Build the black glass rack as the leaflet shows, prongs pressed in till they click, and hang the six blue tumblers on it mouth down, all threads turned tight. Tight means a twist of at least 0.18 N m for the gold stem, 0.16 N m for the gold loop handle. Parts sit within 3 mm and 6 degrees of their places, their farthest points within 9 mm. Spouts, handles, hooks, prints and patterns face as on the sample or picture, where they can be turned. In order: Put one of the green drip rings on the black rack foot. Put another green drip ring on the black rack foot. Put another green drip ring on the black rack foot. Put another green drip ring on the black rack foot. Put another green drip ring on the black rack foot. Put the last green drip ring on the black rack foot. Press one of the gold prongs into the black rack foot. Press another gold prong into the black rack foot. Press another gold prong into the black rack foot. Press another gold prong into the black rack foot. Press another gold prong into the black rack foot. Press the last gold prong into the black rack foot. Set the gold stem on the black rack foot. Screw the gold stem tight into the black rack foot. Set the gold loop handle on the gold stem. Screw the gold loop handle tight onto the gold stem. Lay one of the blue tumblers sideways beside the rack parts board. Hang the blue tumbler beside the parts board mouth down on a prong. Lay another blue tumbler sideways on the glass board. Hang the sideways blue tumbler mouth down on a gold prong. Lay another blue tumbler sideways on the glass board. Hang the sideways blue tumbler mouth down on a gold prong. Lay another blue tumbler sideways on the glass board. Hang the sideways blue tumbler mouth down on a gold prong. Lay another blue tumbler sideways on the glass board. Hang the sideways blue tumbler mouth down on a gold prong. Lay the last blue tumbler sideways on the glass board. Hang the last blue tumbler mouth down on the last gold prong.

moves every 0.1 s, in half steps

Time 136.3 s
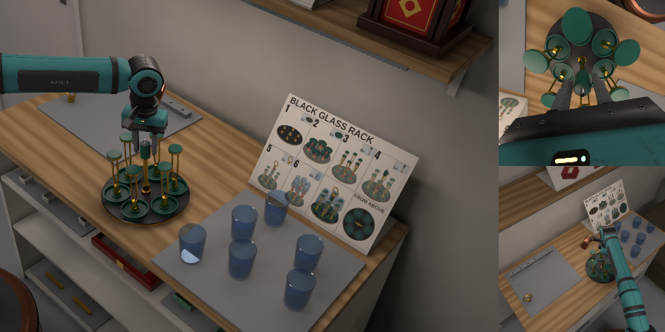C539 R455724532500600500400500500038

R497498500500354500500
R496498498500352500500
R497498500500352500500
R497498500500360500500
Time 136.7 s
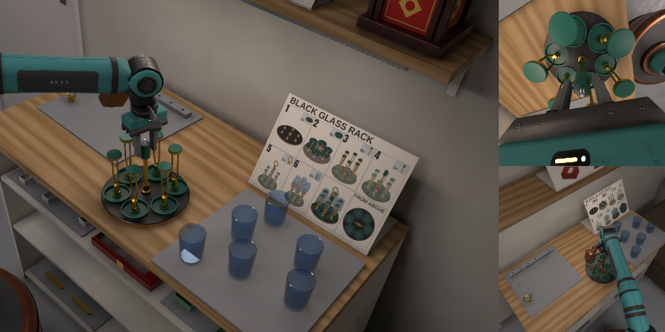C539 R455724532500600500433500426038

R497496500500400500500
R497496500500444500500
hold
hold
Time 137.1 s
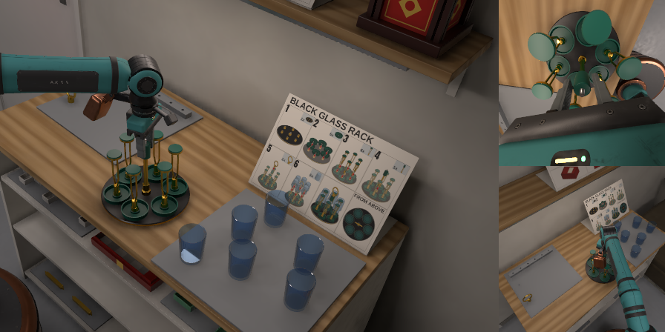C539 R455724532500600501471501404038

hold
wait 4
R496498501
hold
hold
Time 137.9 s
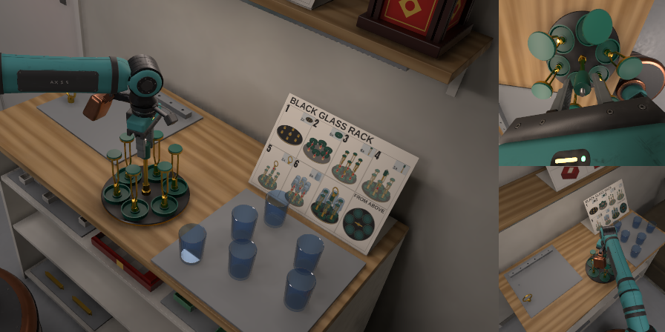C539 R455724532500600500471500404038

hold
hold
R496496498500500500462
hold
hold
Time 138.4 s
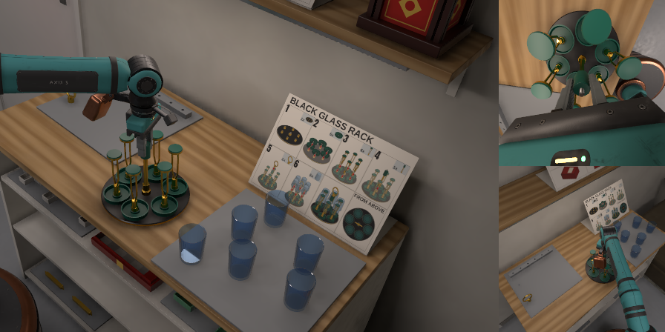C539 R454724532500600500471500404027

hold
R497496500500524500500
R497496500500568500500
R497498500500612500500
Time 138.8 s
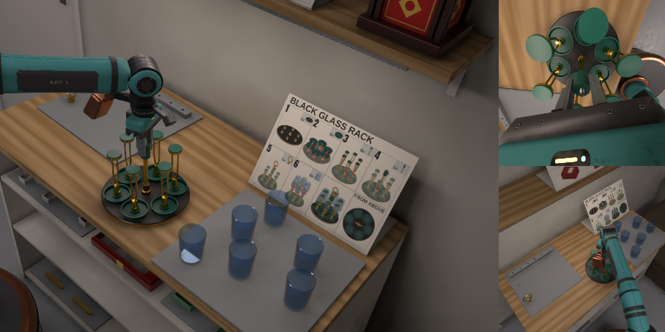C539 R454724532500600500460500408027

R497498500500636500500
R497498500500644500500
R497498500500646500500
R497498500500648500500
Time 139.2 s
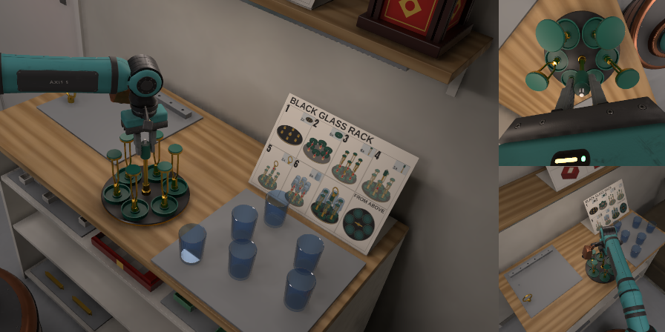C539 R455724532500600500407500463027

R497498500500648500500
R497498500500648500500
R497498500500646500500
R497498500500646500500
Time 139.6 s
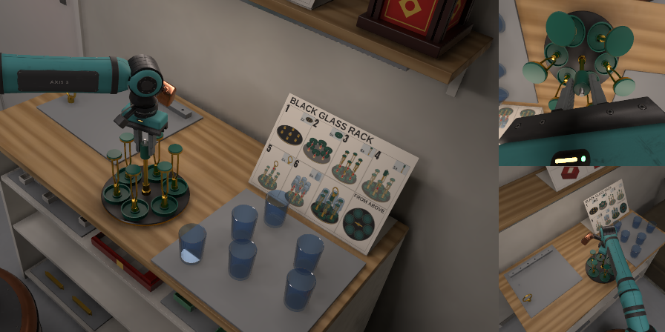C539 R455724532500600500410500544027

R497498500500646500500
R496498501500648500500
R496498501500648500500
R496498501500648500500
